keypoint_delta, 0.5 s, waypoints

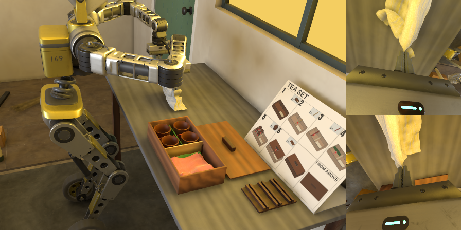R 54 666 1283, 0 100 1, 93 0 36, 2. L -29 666 1495, 1 100 0, -93 1 -37, 1. Base. Camera 803, 4 53 84, 100 -7 0

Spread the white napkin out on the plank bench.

R456538481505500500497500496 L456538484503500503494500500 B500500500
